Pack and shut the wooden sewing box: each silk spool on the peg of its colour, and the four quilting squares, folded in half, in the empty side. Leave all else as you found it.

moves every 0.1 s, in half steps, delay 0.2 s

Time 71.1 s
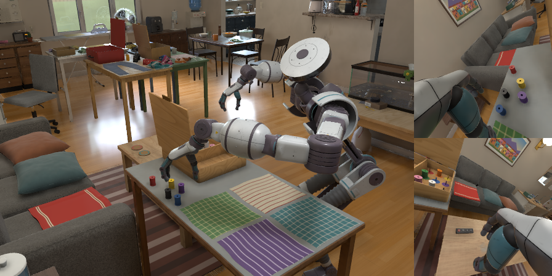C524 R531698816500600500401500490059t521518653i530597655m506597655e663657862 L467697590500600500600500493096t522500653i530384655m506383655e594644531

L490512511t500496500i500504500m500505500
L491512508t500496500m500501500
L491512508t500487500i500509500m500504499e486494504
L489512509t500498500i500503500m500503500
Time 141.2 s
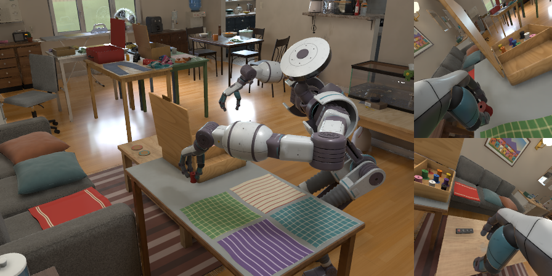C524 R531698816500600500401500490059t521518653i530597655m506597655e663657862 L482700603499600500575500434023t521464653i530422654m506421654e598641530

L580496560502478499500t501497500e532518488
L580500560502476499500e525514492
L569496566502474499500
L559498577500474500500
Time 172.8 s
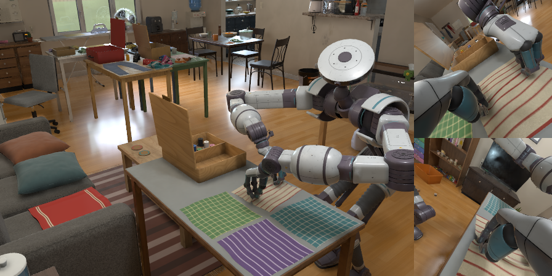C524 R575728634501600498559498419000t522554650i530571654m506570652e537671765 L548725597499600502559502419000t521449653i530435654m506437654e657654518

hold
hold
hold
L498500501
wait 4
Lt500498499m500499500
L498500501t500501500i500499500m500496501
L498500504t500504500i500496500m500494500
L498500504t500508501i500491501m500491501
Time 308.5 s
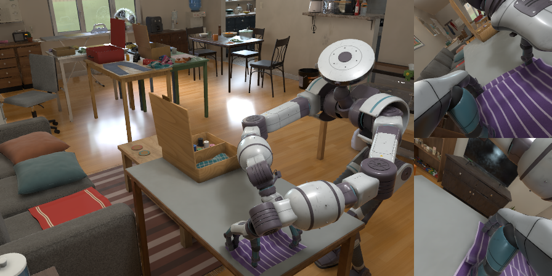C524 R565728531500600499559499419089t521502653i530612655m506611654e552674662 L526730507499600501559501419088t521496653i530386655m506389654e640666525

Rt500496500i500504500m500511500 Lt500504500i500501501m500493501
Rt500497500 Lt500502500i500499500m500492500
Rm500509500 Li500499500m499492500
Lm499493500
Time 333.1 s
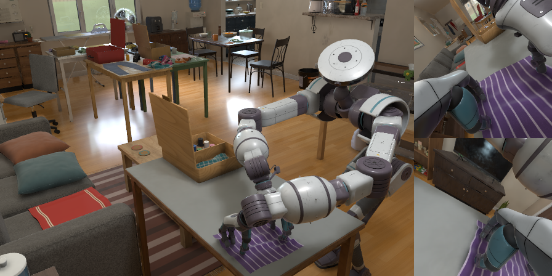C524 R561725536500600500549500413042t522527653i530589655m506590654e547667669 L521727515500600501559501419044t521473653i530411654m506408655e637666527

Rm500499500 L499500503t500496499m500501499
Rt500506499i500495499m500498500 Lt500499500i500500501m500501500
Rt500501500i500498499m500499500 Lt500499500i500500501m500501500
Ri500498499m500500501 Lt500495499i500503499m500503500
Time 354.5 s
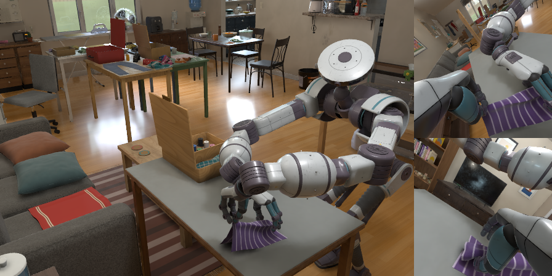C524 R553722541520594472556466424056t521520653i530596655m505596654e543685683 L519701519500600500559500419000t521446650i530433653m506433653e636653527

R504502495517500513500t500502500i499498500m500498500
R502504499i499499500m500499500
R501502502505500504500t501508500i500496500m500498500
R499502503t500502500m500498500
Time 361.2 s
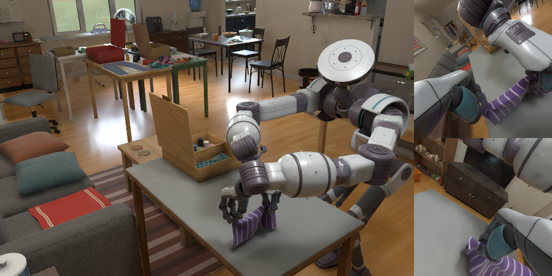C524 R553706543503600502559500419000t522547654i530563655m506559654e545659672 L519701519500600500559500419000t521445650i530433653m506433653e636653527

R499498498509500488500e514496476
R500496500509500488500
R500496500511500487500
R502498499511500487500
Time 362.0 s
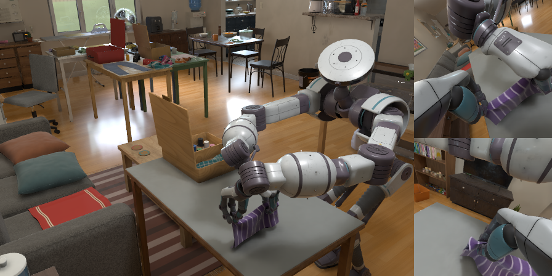C524 R554705544521596516559500419000t522547654i530563655m506559654e551660662 L519701519500600500559500419000t521445650i530433653m506433653e636653527

hold
R500500500
hold
hold
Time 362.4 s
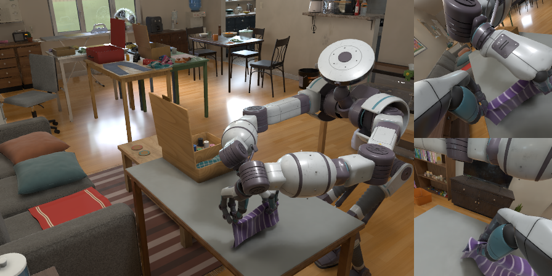C524 R554705544524596518559500419000t522547654i530563655m506559654e552661660 L519701519500600500559500419000t521445650i530433653m506433653e636653527

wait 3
R499500503 L499500503
R500498507 L501498506
R501496513 L501496513
R501496518 L501494518
R503496524 L501494525
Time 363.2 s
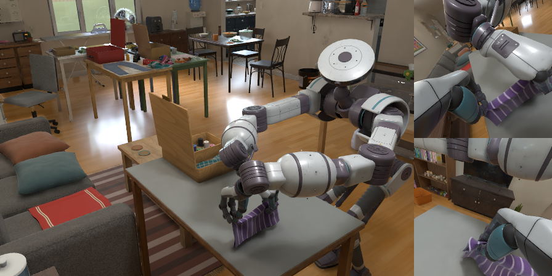C524 R554705545523596518559500419000t522547654i530563655m506559654e551661662 L519700520500600500559500419000t521445650i530433653m506433653e637653526

R501494530 L502494527
R503494536e474496543 L503496536
R502496543e472494554 L504496542
R503498552 L504498551
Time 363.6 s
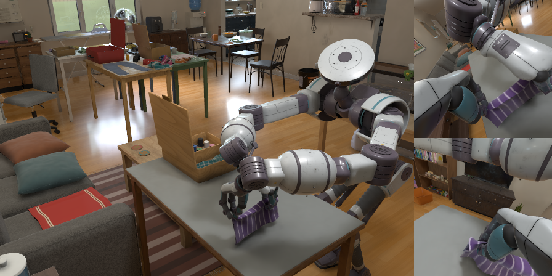C524 R554704550523596518559501419000t522547654i530563655m506559654e548661667 L519699524500600500559500419000t521445650i530433653m506433653e638653526

R505496555 L503498556
R504498558 L503500561e515494494
R504500558 L504500558
R504500558 L506498557
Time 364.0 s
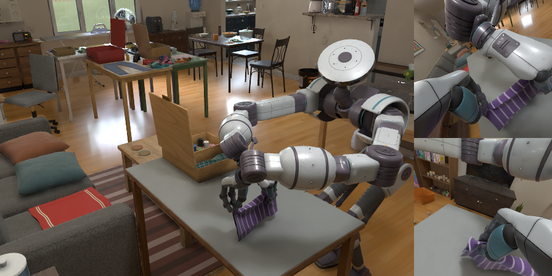C524 R555703560523596517559501419000t522547654i530563655m506559654e542661678 L520699535500600500559500419000t521445650i530433653m506433653e641653524

R506498557 L504500558501500502500
R503498556e481498562 L504500558
R504500558 L504500558
R504500558 L504498558e502494499
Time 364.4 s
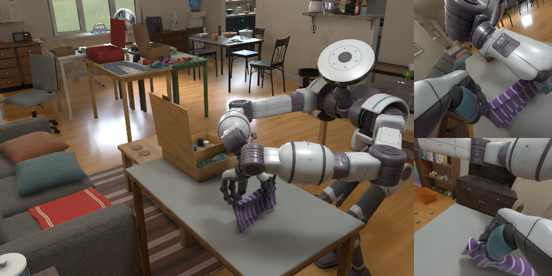C524 R556703572523596517559500419000t522547654i530563655m506559654e537662691 L521699547500600500559500419000t521445650i530433653m506433653e644652523

R504500558 L504498558e500490500
R503498556 L504500558
R503498556 L504500558
R506500557 L504500558
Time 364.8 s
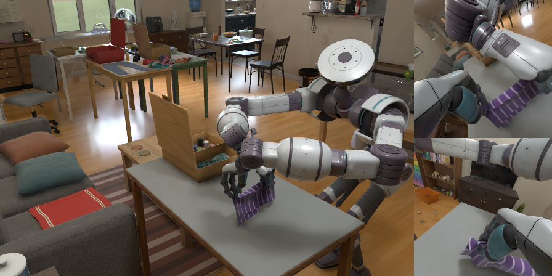C524 R557703585523596517559500419000t522547654i530563655m506559654e533662706 L522699560500600500559500419000t521445650i530433653m506433653e644651523

R504500558e492498558 L504498558
R504500558e494496557 L504500558
R504498558e496498556 L504500558
R506500557e497502558 L504500558
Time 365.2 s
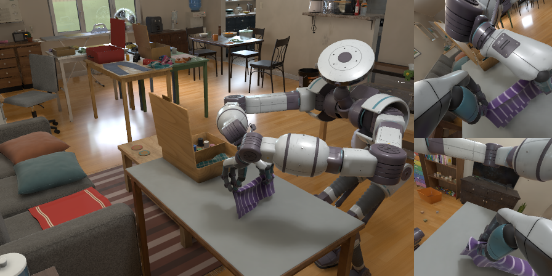C524 R558703597523596517559500419000t522547654i530563655m506559654e531662718 L523699572500600500559500419000t521445650i530433653m506433653e643651523

R503500556e499502557 L504498558e490490506
R503498556e500502556 L504500558e487488505
R504498558e501500557 L504498558
R504500558e502502559 L504502558
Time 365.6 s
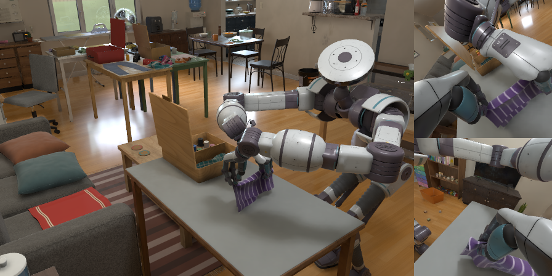C524 R559703607523596517559500419000t522547654i530563655m506559654e531662727 L523698582500600500559500419000t521445650i530433653m506433653e642650524

R504498558e504500558 L502498559
R504498558e505502555 L504498558
R503500556e507500554 L503498556
R500500556e508502553 L500500556
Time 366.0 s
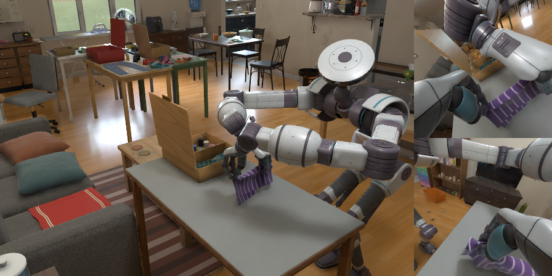C524 R560703621523596517559500419000t522547654i530563655m506559654e532662741 L524698596500600500559500419000t521445650i530433653m506433653e638647526

R497498553e509500550 L493500555
R486500548e509502546 L487502549
R481500539e507500540 L482500541
R480500533 L480500533
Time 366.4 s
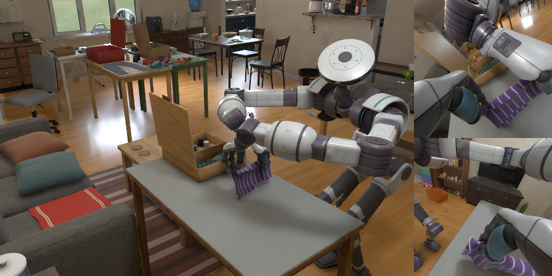C524 R559703630523596517559500419000t522547654i530563655m506559654e533663750 L524698606500600500559500419000t521445650i530433653m506433653e635646528

R481500527 L481500527
R485500518 L486500520
R491500512 L491500512
R496500505
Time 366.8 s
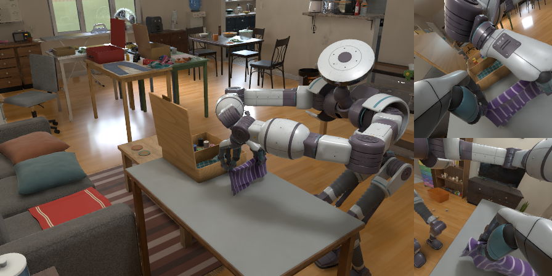C524 R555702637523596517559500419000t522547654i530563655m506559654e534663756 L520698612500600500559500419000t521445650i530433653m506433653e629646531

R498500501
hold
hold
hold
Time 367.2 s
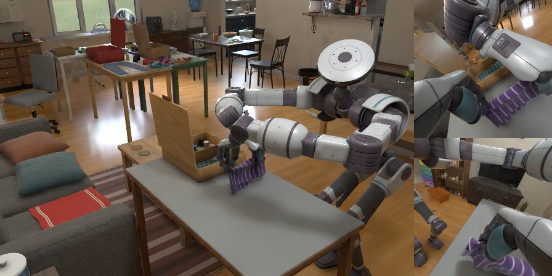C524 R554702638523596518559500419000t522547654i530563655m506559654e534663758 L519698613500600500559500419000t521445650i530433653m506433653e628646532

hold
hold
hold
hold
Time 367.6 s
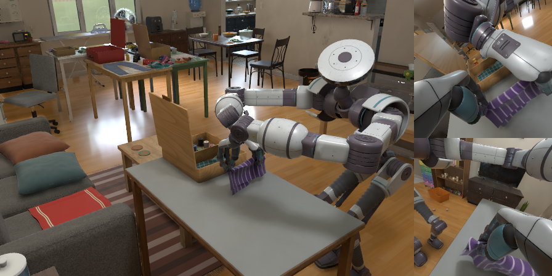C524 R554703638523596518559500419000t522547654i530563655m506559654e534663758 L519698613500600501559500419000t521445650i530433653m506433653e628646532

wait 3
R498496501 L498496501
R498492504 L497492502
R492482507 L494484506498500501500
R490474511 L493476511
R487466513 L488466514
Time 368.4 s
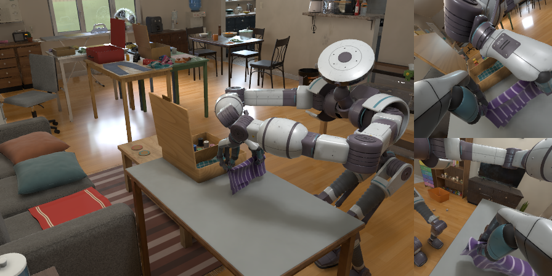C524 R554702638523596518559500419000t522547654i530563655m506559654e534663758 L519697613500600501559500419000t521445650i530433653m506433653e628646533

R485462514e502478511 L486462515e486476515
R484460516e503476512 L486460515
R483460519e504480514 L485462518
R482464520e504486514 L483466522
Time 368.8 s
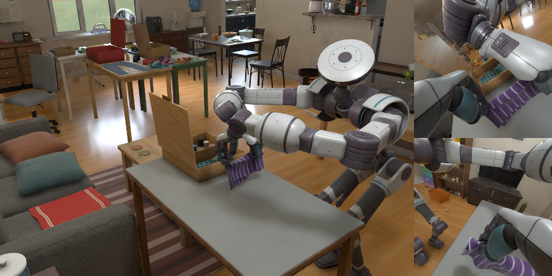C524 R551695641523596517559500419000t522547654i530563655m506559654e535659760 L516691616500600500559500419000t521445650i530433653m506433653e624641536

R477464523e505486516 L480466526
R475468529e505488516 L478468529
R475470533e507488524 L477468532
R476474535e508490525 L476472535
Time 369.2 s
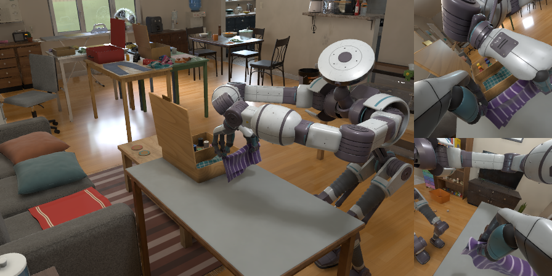C524 R548688644523596517559500419000t522547654i530563655m506559654e536657762 L513684620500600500559500419000t521445650i530433653m506433653e621638539

R474474534e508490521 L475474536
R474476534e508492521 L473476537
R473480537e508490521 L473480537
R473484537 L475484536
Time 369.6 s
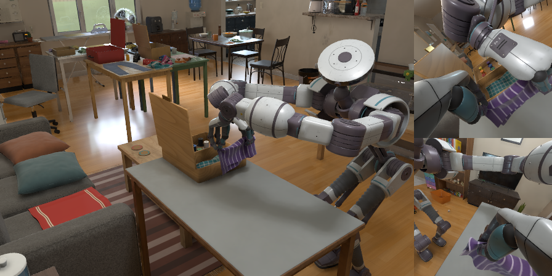C524 R542681652523596517559500419000t522547654i530563655m506559654e537654767 L507678628500600500559500419000t521445650i530433653m506433653e614634546

R473486537 L475486536
R475492536 L475492533
R475496533 L476496535
R475498533 L477498532
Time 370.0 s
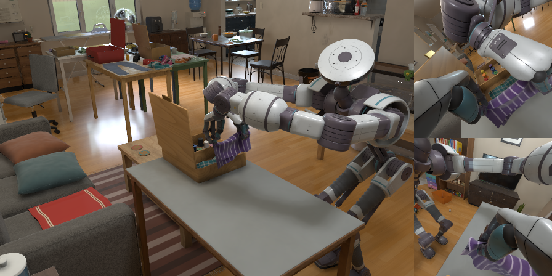C524 R537678659523596517559500419000t522547654i530563655m506559654e539653771 L503675634500600500559500419000t521445650i530433653m506433653e609633551

R477498532 L476498535e475494529
R475500533e508496518 L476500530e477494528
R475502533e507496517 L477502532e475496529
R478502529e507498517 L480502528e480500526
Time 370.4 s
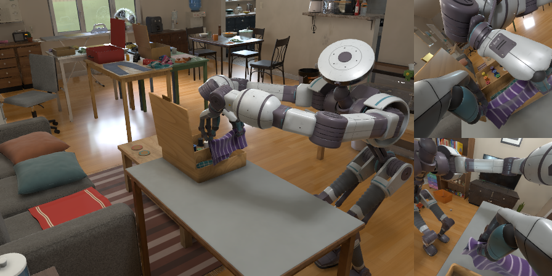C524 R532678666523596517559500419000t522547654i530563655m506559654e541654776 L497674642500600500559500419000t521445650i530433653m506433653e603632558

R484506524e505504513 L483506526e481502523
R484504521e505502513 L483504522e484502521
R486506520e505502513 L484506521e485504523
R487506517 L486506520e489500516
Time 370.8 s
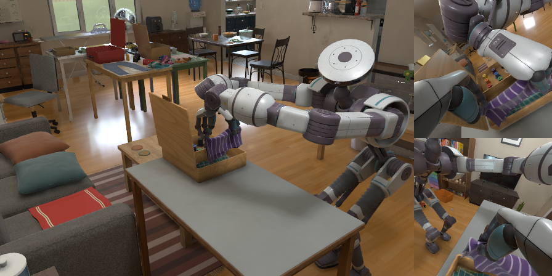C524 R528679672523596517559500419000t522547654i530563655m506559654e542654779 L493675647500600500559500419000t521445650i530433653m506433653e599632564

R489504513 L489504516
R493504511 L493504511
R495502508 L494502506
hold
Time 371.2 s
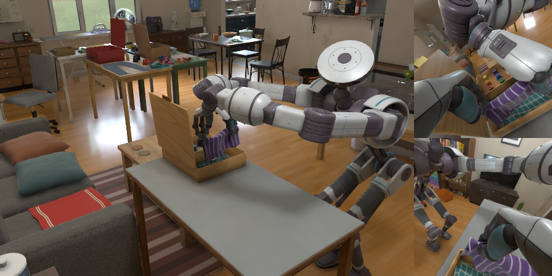C524 R525680675524596517559500419000t522547654i530563655m506559654e542655780 L491676651500600500559500419000t521445650i530433653m506433653e597632566

hold
hold
hold
hold
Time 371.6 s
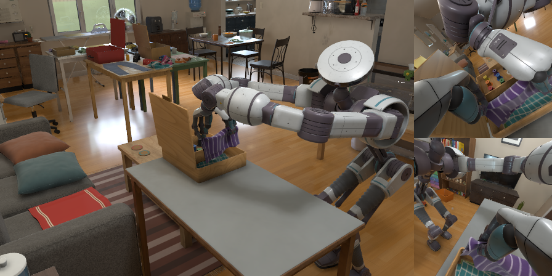C524 R525680676523596518559500419000t522547654i530563655m506559654e543655781 L490676651500600500559500419000t521445650i530433653m506433653e596633567

hold
hold
hold
hold
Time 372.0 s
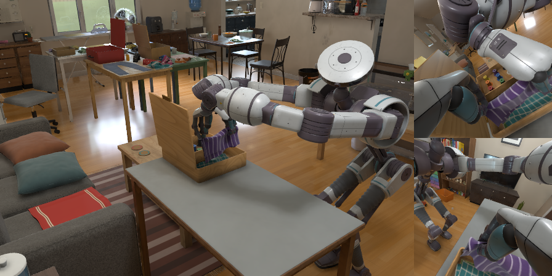C524 R525680676523596518559500419000t522547654i530563655m506559654e543655781 L490676651500600500559500419000t521445650i530433653m506433653e596633567

hold
R500502500 L500502500
R502506499 L500506500
R502514496 L499512503
R502520496 L498518504
R504524495 L498524504
R504528495 L498528504
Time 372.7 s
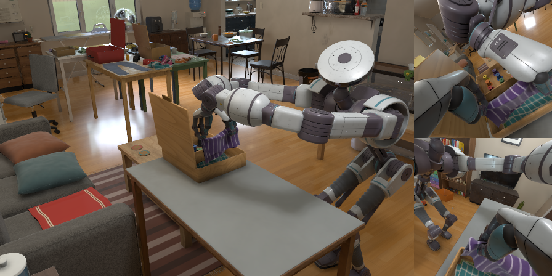C524 R525682676523596518559500419000t522547654i530563655m506559654e543655781 L490678652500600500559500419000t521445650i530433653m506433653e596633567

R505530492 L498530504
R505532492 L498530504
R505532492 L498530504e497512499
R504530495e501506502 L498530504e497512499
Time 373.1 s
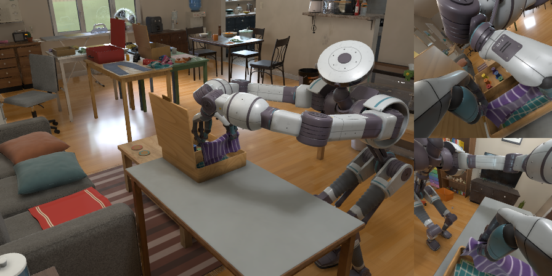C524 R526687674523596518559500419000t522547654i530563655m506559654e543658781 L489683652500600500559500419000t521445650i530433653m506433653e595636567

R504530495e502504503 L498532501e499514498
R504526495e502504503 L498528501e500512500
R505532497e501512502 L500534500e499516498
R502530496 L498532501e499514498
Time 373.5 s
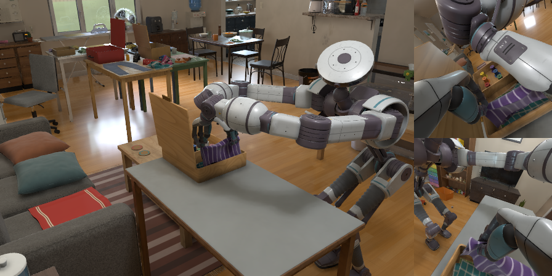C524 R527693673523596518559500419000t522547654i530563655m506559654e543660781 L489689653500600500559500419000t521445650i530433653m506433653e595639567

R501530497 L500532500e497512499
R502526496 L500528500
R502520496 L500524500
R501516497 L500522500
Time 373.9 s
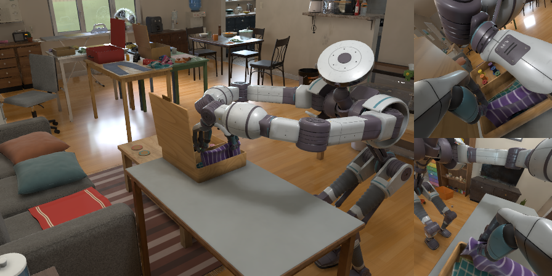C524 R527700672523596518559500419000t522547654i530563655m506559654e543662781 L489696653500600500559500419000t521445650i530433653m506433653e594642567

R500512500 L500520500
R500512500 L502518499
R500510500 L502514499
R500508500 L499512498
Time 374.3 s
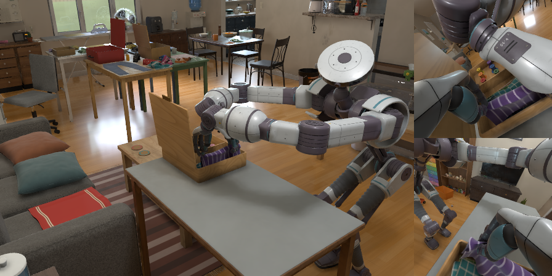C524 R527703672523596518559500419000t522547654i530563655m506559654e543664781 L489700653500600500559500419000t521445650i530433653m506433653e594644566

R500504500 L499510498
R500504500 L500508500
hold
hold
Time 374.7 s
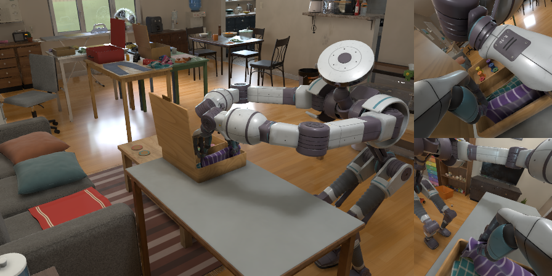C524 R527704672523596518559500419000t522547654i530563655m506559654e543664781 L489703653500600500559500419000t521445650i530433653m506433653e594646566

hold
R498500501 L498500501
R498502504 L498502504
R495506508 L497508506
R491508512 L493510509
R489510516 L492514510
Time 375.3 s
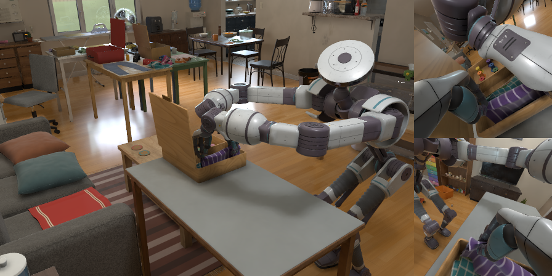C524 R527705672523596518559500419000t522547654i530563655m506559654e543664781 L489703653500600500559500419000t521445650i530433653m506433653e594646566

R487512517 L491514512
R490514518 L490516515e489504516
R489514516 L490514515e490502515
R487516517 L489514513e490504515
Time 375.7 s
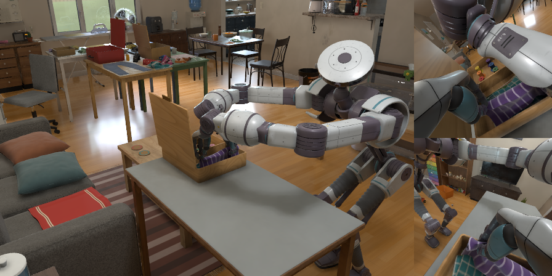C524 R525707676523596518559500419000t522547654i530563655m506559654e544666783 L487706655500600500559500419000t521445650i530433653m506433653e592648569

R487518517 L489514513e490508515
R488520519 L489516516e488510519
R488520519 L489516516e492512514
R488520519e505502509 L490516515e490508515
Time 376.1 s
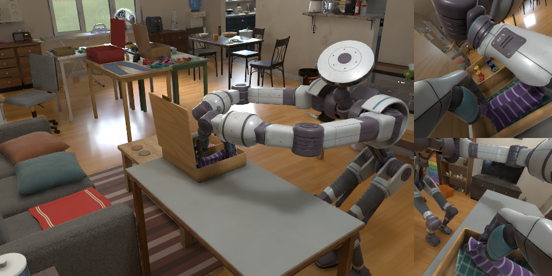C524 R523710679523596517559500419000t522547654i530563655m506559654e545667784 L485708658500600500559500419000t521445650i530433653m506433653e591649572

R487520517e504502507 L490516515e490508515
R487516517e504500507 L489512516e490506518
R489518516 L490516515e490510518
R489516516 L488516514e491510517
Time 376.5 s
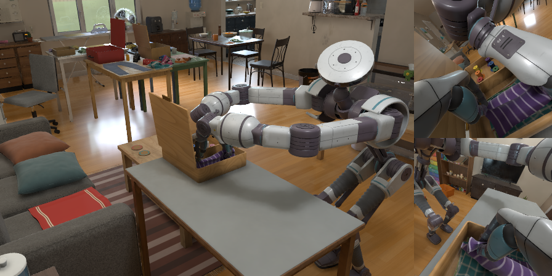C524 R520714682523596517559500419000t522547654i530563655m506559654e546667786 L483712661500600500559500419000t521445650i530433653m506433653e588651575

R489516516 L489516516e491512517
R489516516 L490516515e491510517
R489514516 L489514513e491506517
R489512513 L491512512
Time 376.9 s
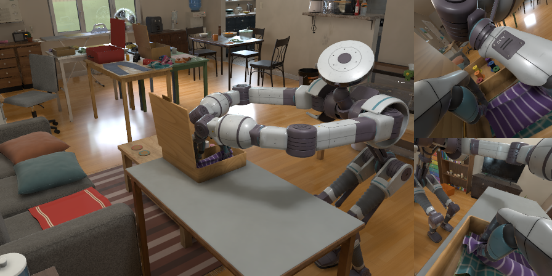C524 R517718686524596517559500419000t522547654i530563655m506559654e547668788 L481715665500600500559500419000t521445650i530433653m506433653e586653579

R491512512 L494514513
R493508509 L493508509
R497506506 L496506505
hold
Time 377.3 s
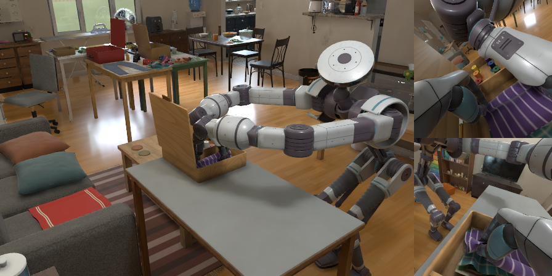C524 R515720689524596517559500419000t522547654i530563655m506559654e547669788 L479718667500600500559500419000t521445650i530433653m506433653e585655582

hold
hold
hold
hold
Rt501519493i499486495m500497498 Lt502493498
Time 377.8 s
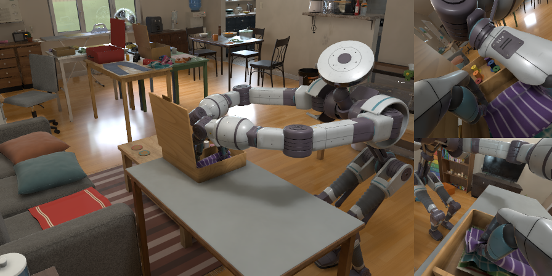C524 R515721689523596518559500419000t522547654i530563655m506559654e547669789 L478718668500600500559500419000t521445650i530433653m506433653e584655583

R498498501t500511496i499495497m500503499 L500498500t502500500i500503499m500500501
Rt500505499i499505501m500507501 Lt501509503i500496501m500495502
R498496501t500499499i499507499m500512501 L500496500t501512503i500494501m500494501
R499496503t500501500i500502499m500507501 Lt501511503i500494501m500494501
R498496504t500496500i500504498m500506500 L500496500t500508501i500494501m500495500
R498496504t500498500i500502500m500502500 Lt500504500i500497500m500497500
